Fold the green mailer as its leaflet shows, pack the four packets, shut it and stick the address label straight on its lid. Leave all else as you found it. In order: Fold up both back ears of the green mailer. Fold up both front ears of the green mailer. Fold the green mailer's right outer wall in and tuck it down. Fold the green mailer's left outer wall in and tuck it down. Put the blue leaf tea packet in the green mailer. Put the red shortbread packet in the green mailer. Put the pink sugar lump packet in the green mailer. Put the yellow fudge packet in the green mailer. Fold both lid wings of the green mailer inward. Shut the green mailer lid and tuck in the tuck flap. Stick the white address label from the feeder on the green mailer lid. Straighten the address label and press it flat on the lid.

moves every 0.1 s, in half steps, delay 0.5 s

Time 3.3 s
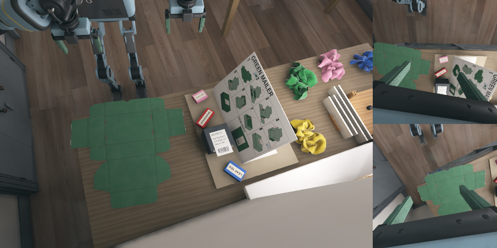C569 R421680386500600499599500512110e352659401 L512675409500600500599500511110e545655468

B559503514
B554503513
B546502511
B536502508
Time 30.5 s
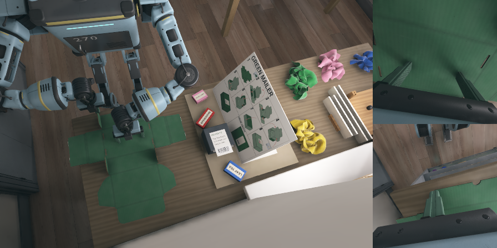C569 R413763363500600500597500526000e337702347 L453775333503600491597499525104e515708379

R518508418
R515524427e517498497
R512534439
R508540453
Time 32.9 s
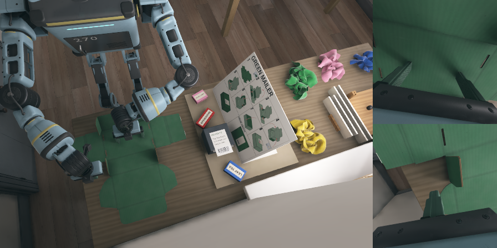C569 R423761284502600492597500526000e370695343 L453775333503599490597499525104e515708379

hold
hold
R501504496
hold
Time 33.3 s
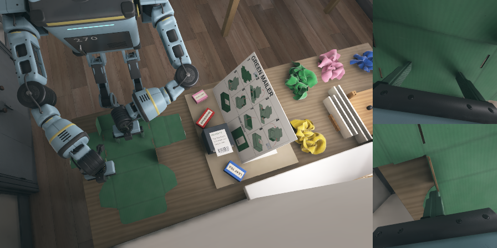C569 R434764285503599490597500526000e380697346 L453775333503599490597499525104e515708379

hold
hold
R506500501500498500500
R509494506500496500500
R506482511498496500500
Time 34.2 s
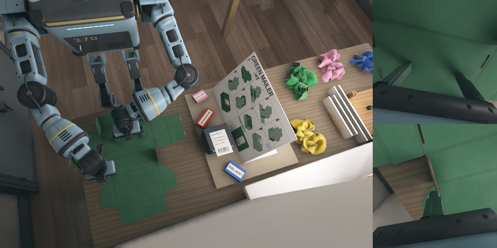C569 R434764285503599490596500526000e380697346 L453775333503599490597499525104e515708379

R481484564494500499500e430492494
R480500572496500499500e440500498
R480512570496500499500
R481524562496500499500
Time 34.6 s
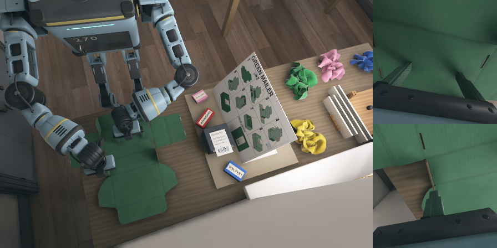C569 R434757289504599485596500528000e371693343 L453775333503599490597499525104e515708379

R486530548498500500500
R491528531500500500500
R494526513
R496530501
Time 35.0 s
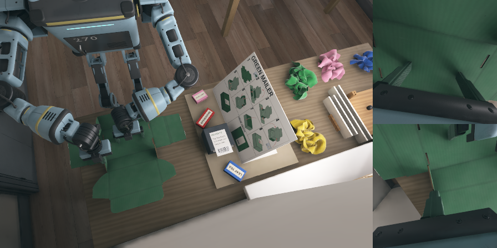C569 R431751302506597478596500528000e355690342 L453775333503599490597499525104e515708379

R497534495 L502518502502500500460
R497534493500500502500 L502480500502500500460
L504436501502500500460
L513408508502500500460e529452497
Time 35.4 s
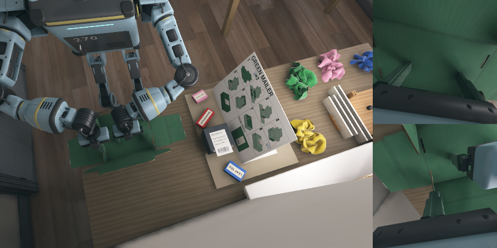C569 R428753313508596475596500528000e348692342 L453775333503599490597499525104e515708379

L525418529504500501460e539454507
L536432541504498501460
L541442548504498501461
L547462557504498501500
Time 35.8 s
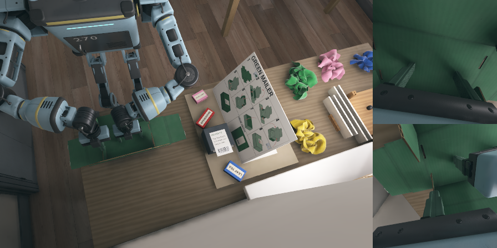C569 R427755315508596475596500528000e348694343 L453773333504600491597499525082e516708379

L552478562504498501500
L556492566506498501500
L552500562
L532502538
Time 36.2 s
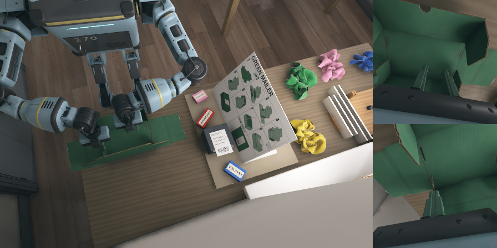C569 R428755314508596474596500528000e348693343 L458755339503600492597499525025e524698381

L510502512
hold
L501504496502500500500
hold
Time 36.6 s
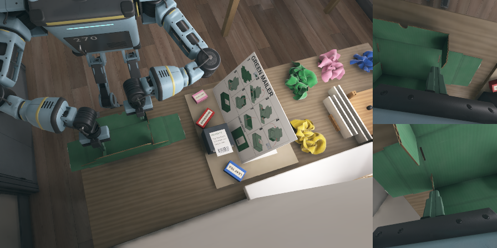C569 R428755314508596474596500528000e348693343 L469748353502600494596499527000e537696390

L501502496
R496526501 L497504493502498500500
R492530509 L496506489502496500500
R492532513 L494506489500494500500
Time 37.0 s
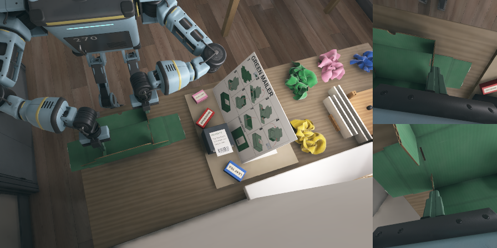C569 R428755314508596474596500528000e348693343 L473748358502600495596499527000e541696395

R492532511 L494504489500494502500
R493528505
R496522501
L500502498
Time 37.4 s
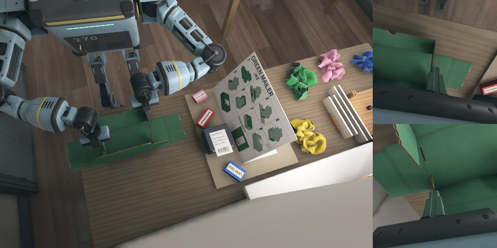C569 R427755315508596474596500528000e347694343 L473749358502600496596499527000e541696394

hold
hold
hold
L500502498
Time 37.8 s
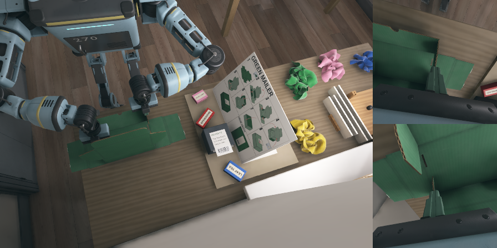C569 R426757317508596473596500528000e346695343 L472749356501600496595500531000e540697394

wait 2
L498514498500500498500e498498498
L498524498
L501520494
L504512489
L506514475
L511518459500502500500
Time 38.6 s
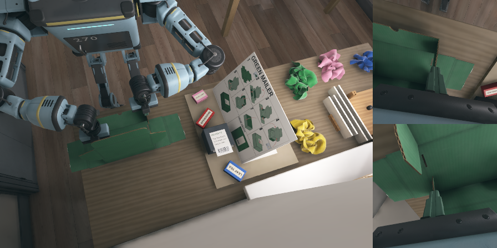C569 R426757317508596473596500528000e346695343 L472750356501600496595500531000e540697394

L512522453
L512526453
L511530457
L513532462
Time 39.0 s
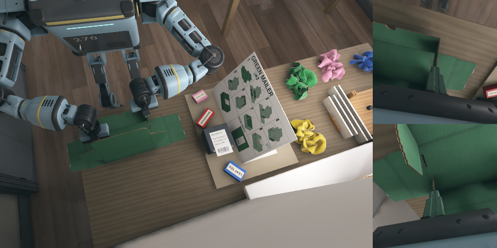C569 R426757317508596473596500528000e346695343 L473752354502600496595499531000e539697393

L509530469
R496520501 L508528479
R498508500 L504524489
R500496498 L503522496
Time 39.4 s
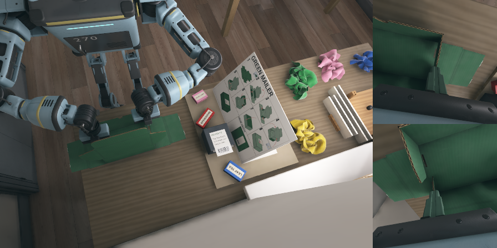C569 R426757317508596473596500528000e346695343 L475756344502600496595499530000e537698391

R503494496 L503524496
hold
hold
hold
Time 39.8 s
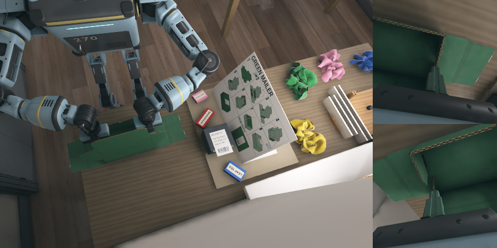C569 R426757317508596473596500528000e346695343 L477760339502600496595500530000e535700390

hold
hold
R501502494
hold
hold
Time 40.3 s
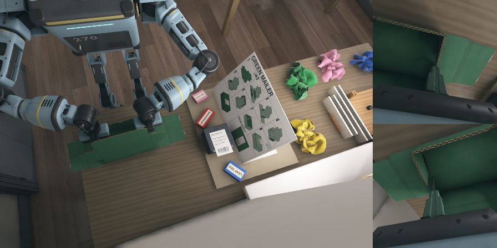C569 R426756318507596475596500528000e346694343 L477760339502600495595499530000e535700390

hold
R495468495e490476496 L502524498
R481440491502500500500e479460494 L502526500
R454468482506500501500e461476503 Le500504500
R429520478511500504500
R417540474513498504500
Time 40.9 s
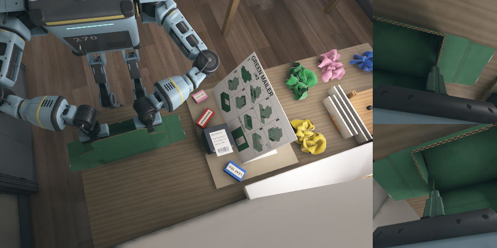C569 R426756317507596475596500528000e347694343 L477760339502600495595499530000e535700390

R417544476513498504500
R421544476513498504500
R421548476513498504500
R423552477513498504500e465510514
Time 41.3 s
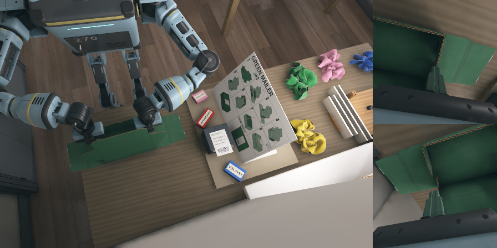C569 R421749316507597476596500528000e342689343 L477760339502600495595500530000e535700390

R424554479513498504500e473510514
R424554479513500504500e478514512
R430552480513500504500
R459542489
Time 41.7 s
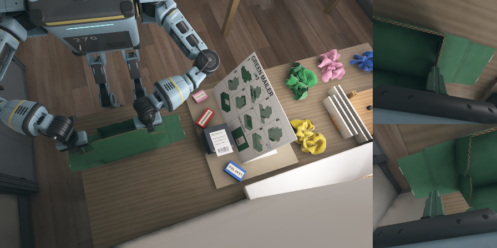C569 R403757311504599486595500530000e330693346 L477760339502600495595499530000e535699390

R489522494
R502512498
hold
hold
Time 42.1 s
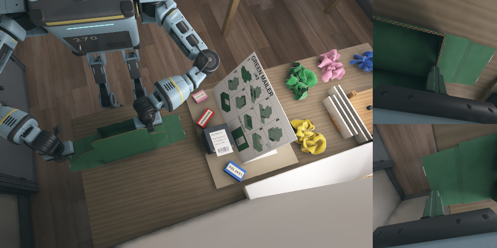C569 R386768306501600496595500531000e323695350 L477760339502600495595499530000e535699390

hold
R510502500
R518502501
R518502501
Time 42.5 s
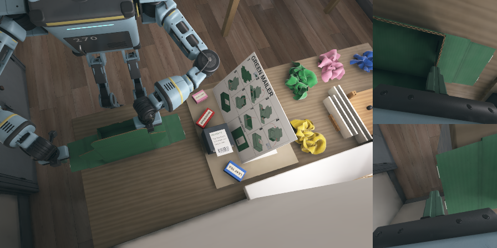C569 R381774305500600499595500531000e323698350 L477760339502600495595499530000e535700390

R512498500
R506490499
R506478499
R510470500496500497500
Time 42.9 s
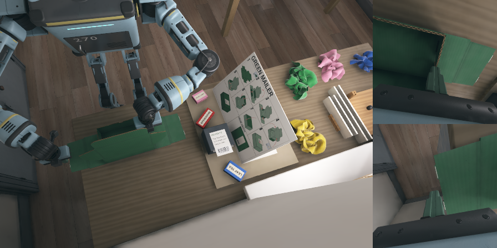C569 R383774305500600499595500531000e323698350 L477760339502600495595499530000e535700390

R514464500491498494500
R520460503485498493500
R528460505483500493500
R535462508483500493500e490480500
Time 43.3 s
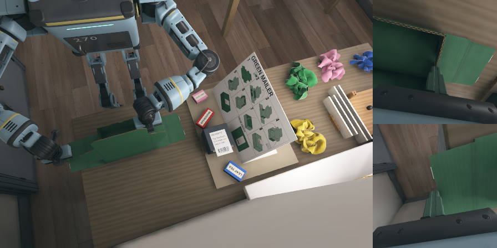C569 R384773305499600499595501531000e324698350 L477760339502600495595499530000e535700390

R541466509483500491500
R545472512486500489500
R545484512486500485500
R543520511488500486500
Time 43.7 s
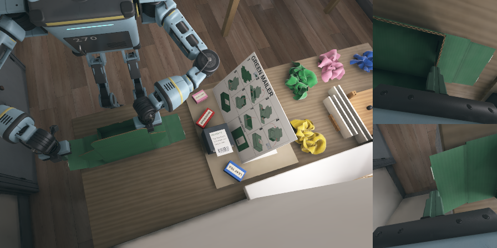C569 R386765306502600490595501531000e321695351 L477760339502600495595499530000e535700390

R535554508490500490500
R525572506491500494500
R515578505490500496500
R508582503 L504526501
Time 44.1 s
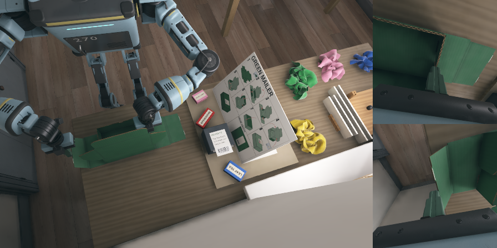C569 R393757309508597478595499531000e319692351 L477760339502600495595499530000e535700390

R513536494498500498500e510512500 L508526503
R510500500497500493500 L510526504
R506490501496500487500
R508476501498500475500
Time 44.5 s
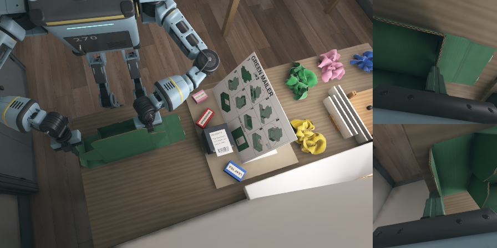C569 R400764311515594469595495531000e320696352 L477760339502600494595500530000e535700390

R512466500500502467500
R516460503500502465500
R522456504500502467510
R525460506500502465508
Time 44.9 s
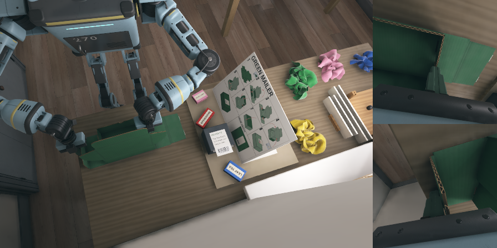C569 R401772311518593468595492531000e321701352 L477760339502600494595500530000e536699390

R531466509500502465523
R531470507499504471500
R535472510497502481540
R539480511498502489538e512502492
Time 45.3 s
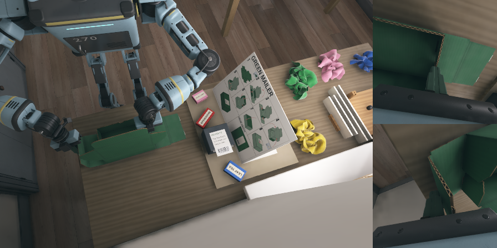C569 R402765312538587468591471529000e313700357 L477760339502600495595500530000e536699391

R541484511
R526490504
R510496500
hold
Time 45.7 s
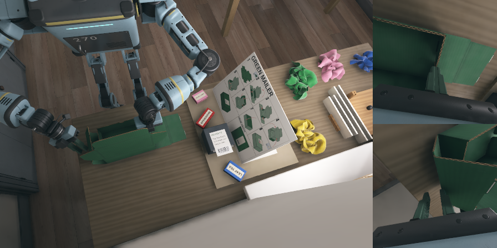C569 R407757313555577466584452527031e307701361 L477760339502600494595500530000e536699391

hold
hold
R528502505500498500496
R553502511500498500482
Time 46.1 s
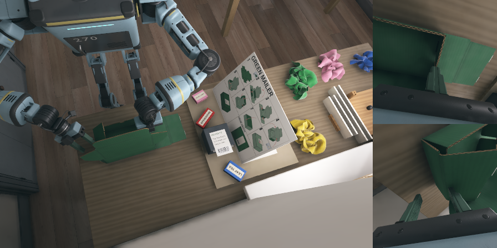C569 R414754316557575465582450527062e310702359 L478760339502600494595500530000e536699391

R564504515
R560510514501500504500
R545516512497500516500
R527522509493500527500e555498473
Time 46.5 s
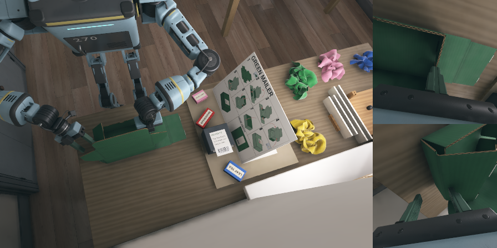C569 R414754316557575465582450527062e310702359 L477760339502600494595500530000e536699391

R515530507490500535500
R513540506492498537500
R504550501492500537497
R496564499494500537496
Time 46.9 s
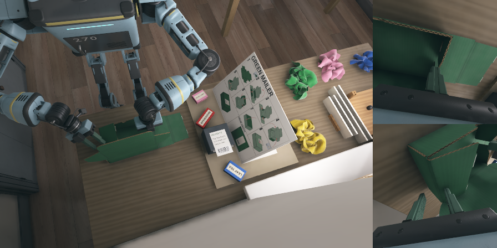C569 R425754319555576465583452528044e319705355 L478760338502600494595500530000e536699391

R494584499495502540500
R490602496497502542495
R503506492505500497500e491500503 L504504490502500500500
R498508489511500486505
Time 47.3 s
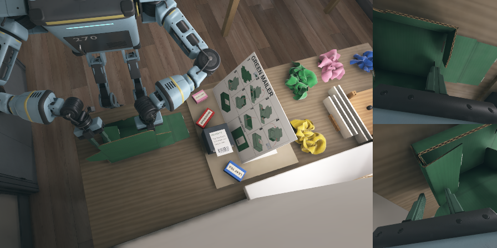C569 R428755320538582458591474531044e330704350 L478760339503600493595500530000e536699391

R500508488
hold
hold
R498512502
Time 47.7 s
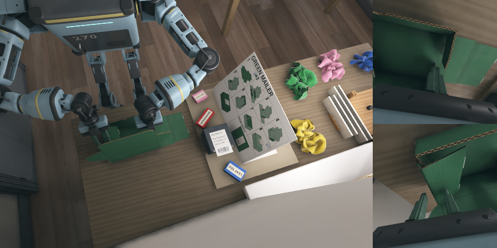C569 R429754320526583450594490533036e338702347 L478761340503600493595500530000e536699391

R498510502
R498508502
R498506502
hold
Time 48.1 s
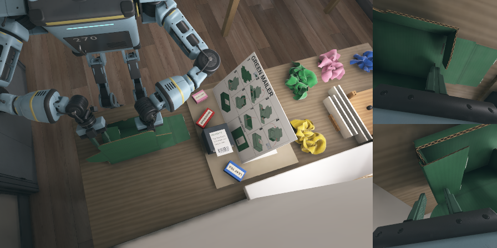C569 R429753318532582453593482533041e334703348 L479761338503600493595499530000e536699391

hold
R498508502502500502500
hold
R498508502502500502487
